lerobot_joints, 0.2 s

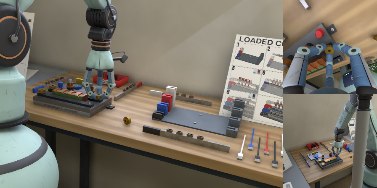R joints 4 21 124 1 27 148, 381 -26 53, 0 0 -100, -90 -44 0, 20, tips 0 -19 147, 15 8 146, -16 8 147. Torso joints 286. Base. Camera -483 -500 381, 89 34 -31, 37 -92 7
{"j1.pos": 3.9, "j2.pos": 21.1, "j3.pos": 124.3, "j4.pos": 1.5, "j5.pos": 27.3, "j6.pos": 148.5, "grip.pos": 14, "thumb_x.pos": 0.0, "thumb_y.pos": -18.6, "thumb_z.pos": 146.9, "index_x.pos": 15.0, "index_y.pos": 7.8, "index_z.pos": 146.3, "middle_x.pos": -16.3, "middle_y.pos": 7.9, "middle_z.pos": 146.5, "t1.pos": 286.0, "forward.pos": 0.0, "left.pos": 0.0, "turn_left.pos": 0.0}

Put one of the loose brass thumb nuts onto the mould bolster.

{"j1.pos": 3.8, "j2.pos": 21.0, "j3.pos": 124.5, "j4.pos": 1.4, "j5.pos": 27.1, "j6.pos": 165.1, "grip.pos": 3, "thumb_x.pos": 0.0, "thumb_y.pos": -11.9, "thumb_z.pos": 144.3, "index_x.pos": 7.6, "index_y.pos": 5.4, "index_z.pos": 143.3, "middle_x.pos": -8.9, "middle_y.pos": 2.8, "middle_z.pos": 142.6, "t1.pos": 285.9, "forward.pos": 0.0, "left.pos": 0.0, "turn_left.pos": 0.0}
